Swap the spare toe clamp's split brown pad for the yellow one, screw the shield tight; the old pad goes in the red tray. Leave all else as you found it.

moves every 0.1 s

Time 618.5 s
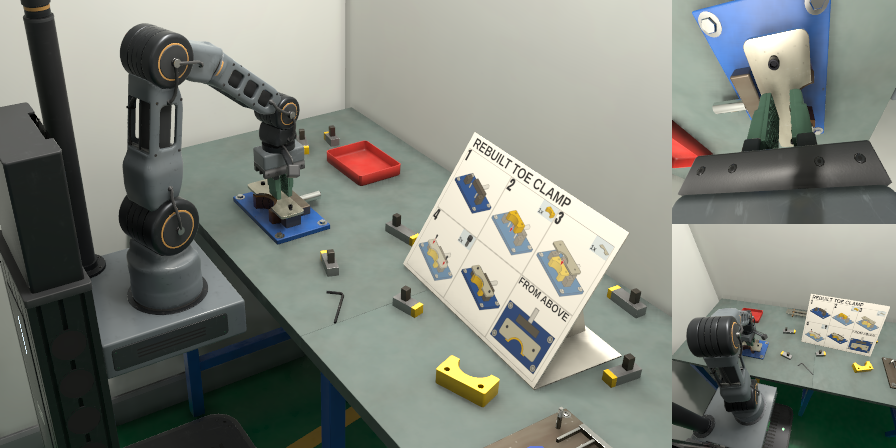C531 R478739664500600500414500449015e432641610

R478500539
R477500539
R477500539
R479501536
R486501523501500501500
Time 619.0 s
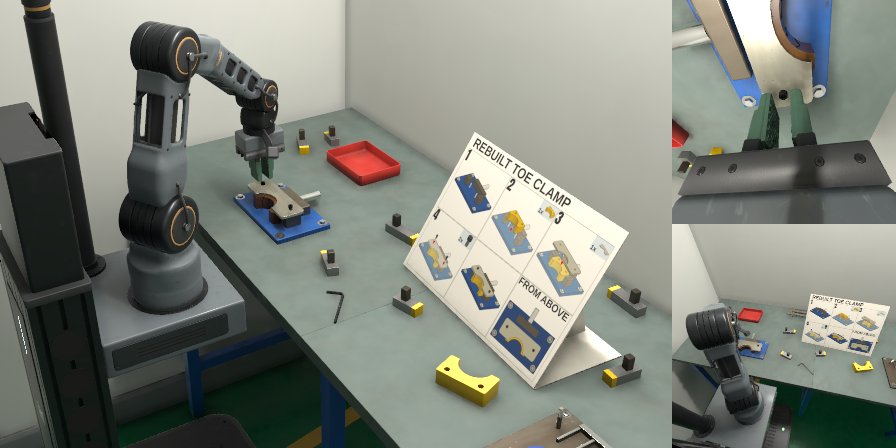C531 R467739683500600499414500449015e434642619

hold
hold
hold
R501507500
R502513500
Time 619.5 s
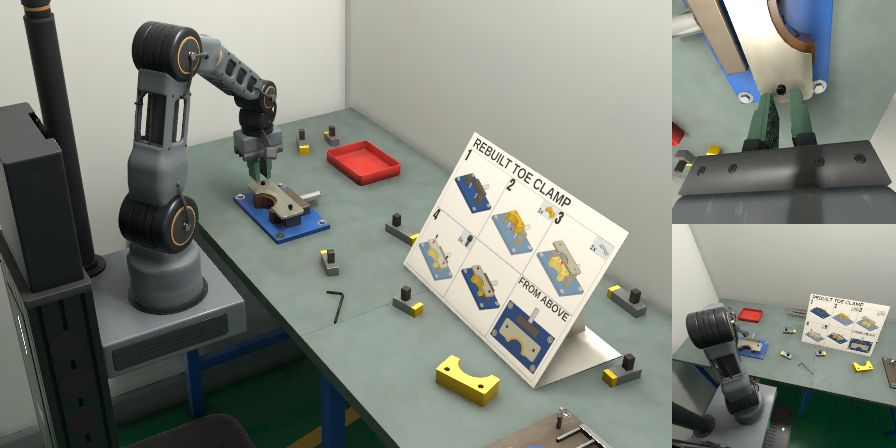C531 R466741684500600500414500449015e435643621

R503511505
R505504506
R512500491
R518500477
R510500475
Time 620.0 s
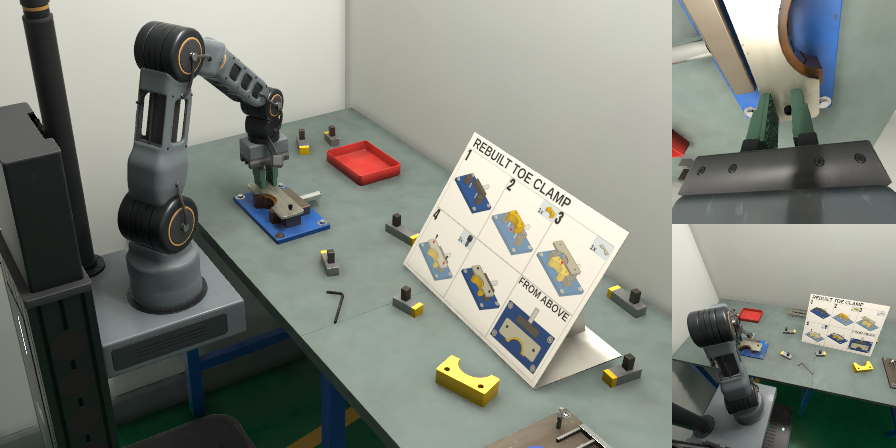C531 R470743679499600500414499449016e436643621

R495499486
R482500508500500499500
R481500525
R491500524
R504501513
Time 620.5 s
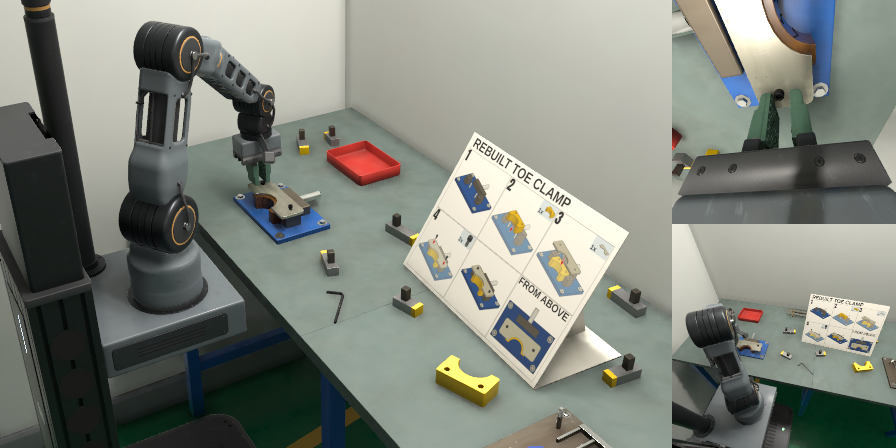C531 R466743684501600500414501449015e435643622

R516501492
R518500476
R510499476
R496499487
R484500507
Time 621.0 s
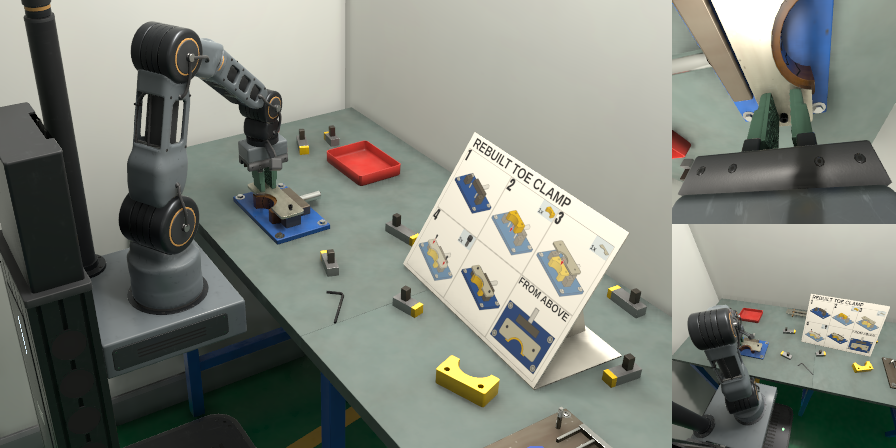C531 R469743677500600501414500449015e435642618

R482500523
R491501524
R504500513
R516500493
R518500477
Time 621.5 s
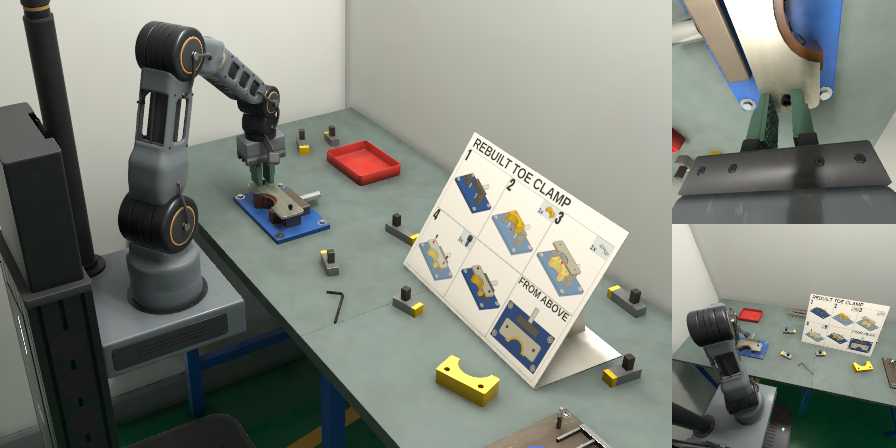C531 R468743682500600500414500449017e436643622

R510500477
R497500488
R485500507
R482499522
R488500521
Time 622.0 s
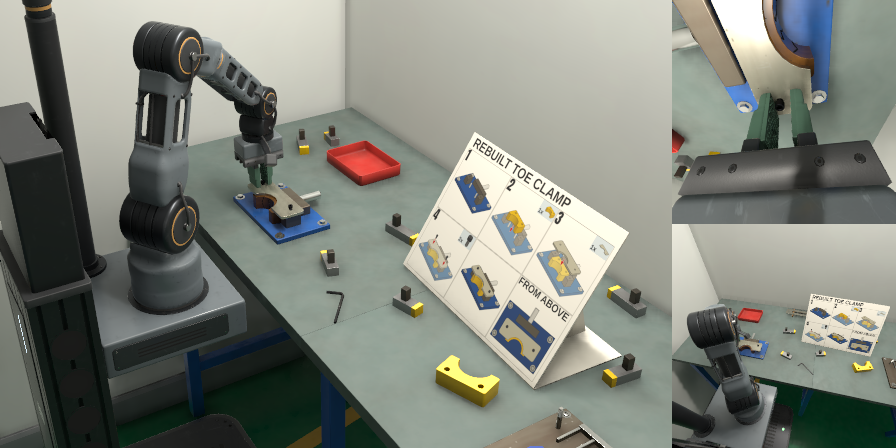C531 R466743683501600500414501449016e435643620

R497500511
R502500503
hold
R500500500
hold
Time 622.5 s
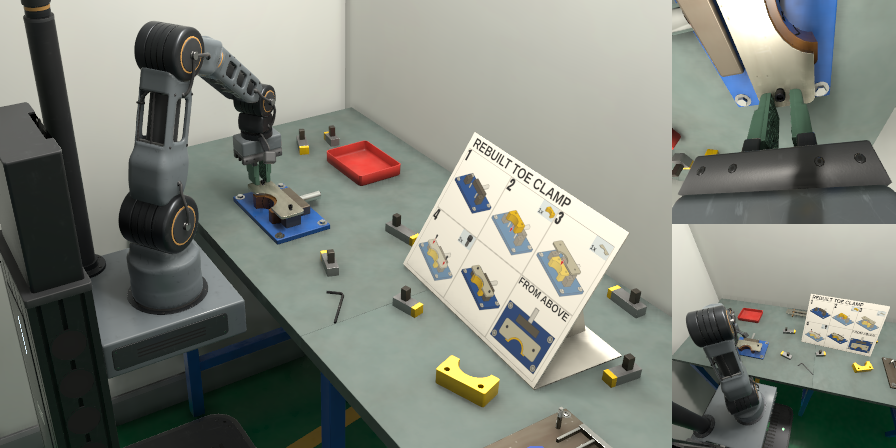C531 R466743685500600500414500449015e435643622

R501500500
R503500502
R507500500
R512500488
R516500476
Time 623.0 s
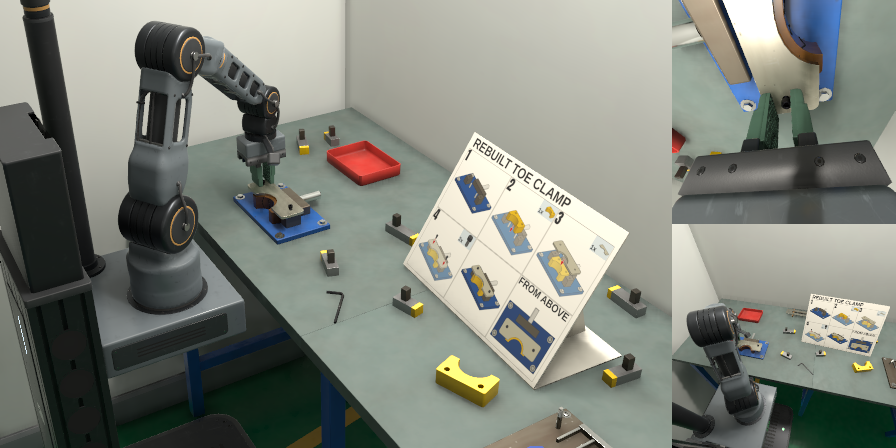C531 R469743682500600500414500449016e436643622

R509500478
R498500489
R486500509
R483500523
R492500521
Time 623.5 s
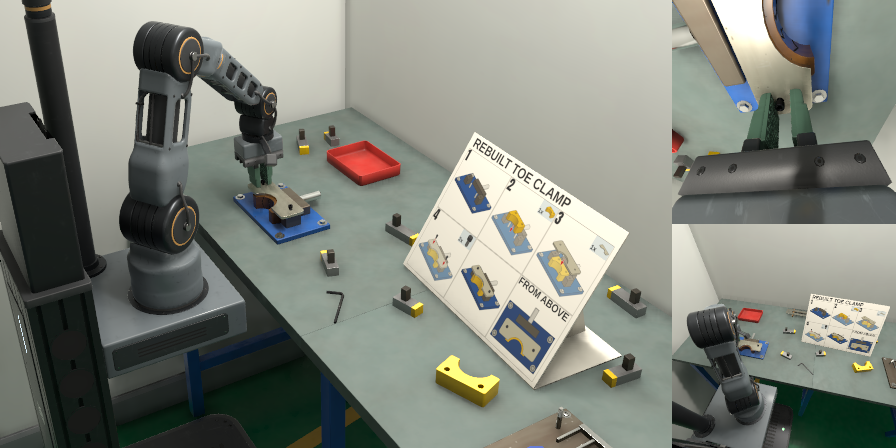C531 R467743682500600500414500449016e435643621

R503500510
R513500491
R516500477
R509500478
R497500489
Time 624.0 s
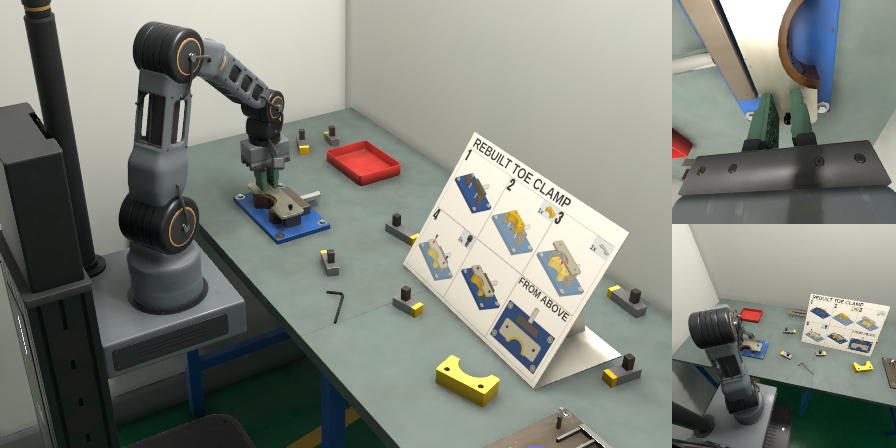C531 R470743678500600501414500449015e435642619

R486500509
R484500523
R492500521
R504500509
R514500491
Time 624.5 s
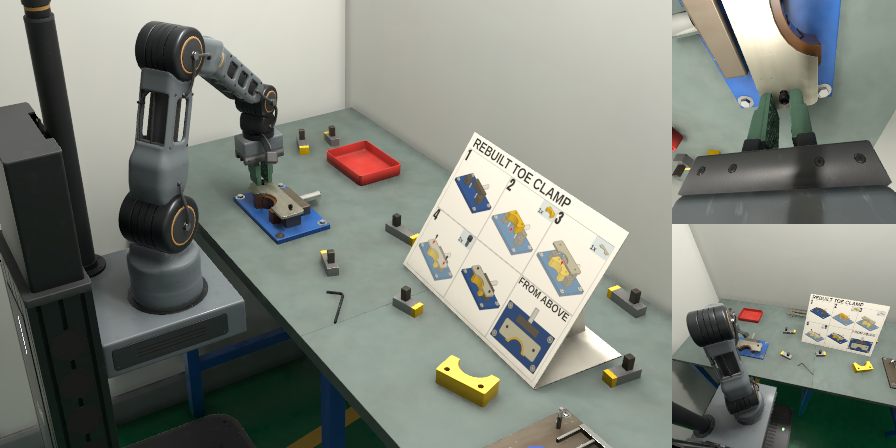C531 R467743684500600500414500449016e436643623

R516500477
R508500479
R497500490
R486500509
R483500523
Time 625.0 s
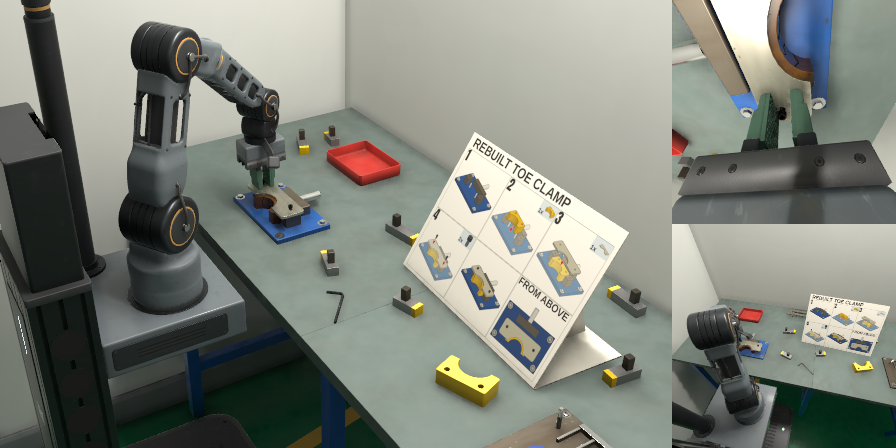C531 R467743681500600501414501449016e435642619

R489501520
R498500509
R503500502
R502500501
hold
hold
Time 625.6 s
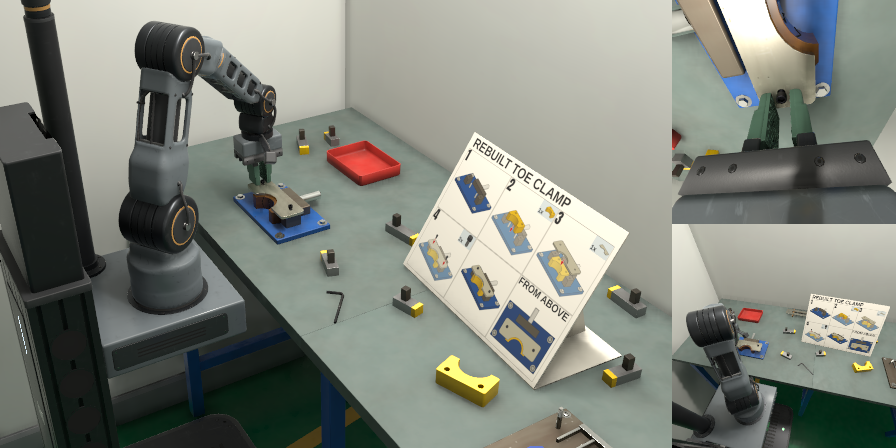C531 R466743685500600500414500449015e436643622

R500492500
R501486497500500500530
R511489484
R522497469
R528501462
